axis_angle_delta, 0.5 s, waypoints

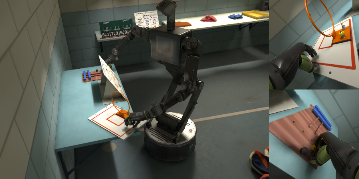R 161 -688 708, -5 -11 -99, 92 -40 0, 16, tips 17 25 106, 17 69 107, 6 43 74, -10 40 66, -21 39 59. L 630 137 739, 26 -31 -91, -57 71 -41, 30, tips 15 -25 124, 24 -69 125, 6 -70 125, -10 -40 66, -22 -39 59. Base. Camera 1428 1037 1724, -59 -62 -51, -70 71 -6

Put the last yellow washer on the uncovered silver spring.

right position: 0.0 0.0 -0.3; rotation: 0.34 0.93 -0.14 0.1; gripper: 0.9; thumb: 0.0 0.5 0.0; index: 0.0 -0.4 0.0; middle: 0.0 0.0 0.0; little: 0.0 0.0 0.0
left position: -0.3 0.1 -0.8; rotation: 0.31 0.92 -0.24 0.4; gripper: 4.2; thumb: 0.1 1.3 0.1; index: 0.0 0.0 0.0; middle: 0.0 0.0 0.0; ring: 0.0 0.0 0.0; little: 0.0 0.0 0.0
base: 0.0 0.0 0.0
